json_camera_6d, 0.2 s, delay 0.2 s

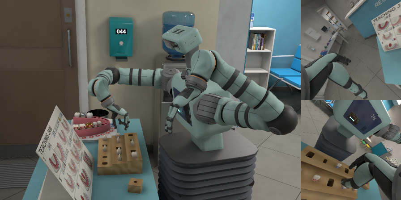R -132 121 1461, -3 95 32, 97 11 -22, 21, tips 13 16 104, 13 63 106, 6 36 62. L 85 73 980, -3 95 32, 68 -21 70, 81, tips 13 10 103, 18 -89 104, 3 -90 105. Base. Camera 736, 3 -95 -32
{"right": {"position": [-0.132, 0.121, 1.461], "rotation": [0.245, -0.308, 0.919, 0.969, 0.107, -0.223], "gripper": 0.021, "thumb": [0.013, 0.016, 0.104], "index": [0.013, 0.063, 0.106], "middle": [0.006, 0.036, 0.062]}, "left": {"position": [0.085, 0.073, 0.980], "rotation": [-0.728, -0.241, 0.642, 0.685, -0.213, 0.697], "gripper": 0.081, "thumb": [0.013, 0.010, 0.103], "index": [0.018, -0.089, 0.104], "middle": [0.003, -0.090, 0.105]}, "base": [0.000, 0.000, 0.000]}

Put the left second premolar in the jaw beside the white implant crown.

{"right": {"position": [-0.077, 0.170, 1.386], "rotation": [-0.052, -0.320, 0.946, 0.998, 0.008, 0.058], "gripper": 0.021, "thumb": [0.013, 0.016, 0.104], "index": [0.013, 0.063, 0.106], "middle": [0.006, 0.036, 0.062]}, "left": {"position": [0.086, 0.073, 0.980], "rotation": [-0.728, -0.243, 0.641, 0.685, -0.213, 0.697], "gripper": 0.081, "thumb": [0.013, 0.010, 0.103], "index": [0.018, -0.089, 0.104], "middle": [0.003, -0.090, 0.105]}, "base": [0.000, 0.000, 0.000]}
